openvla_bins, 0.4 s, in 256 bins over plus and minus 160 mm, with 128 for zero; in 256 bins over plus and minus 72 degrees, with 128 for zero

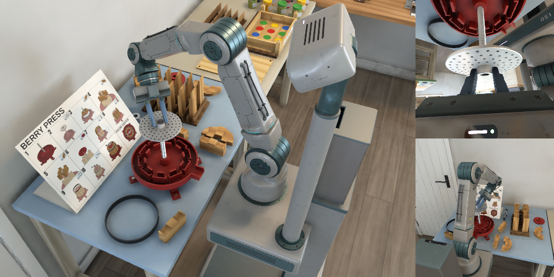R -154 -55 1272, 25 97 5, 94 -26 23, 29. Base. Camera 1146, 0 -68 -73

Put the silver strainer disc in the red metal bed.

128 159 163 128 128 128 0 128 128 128
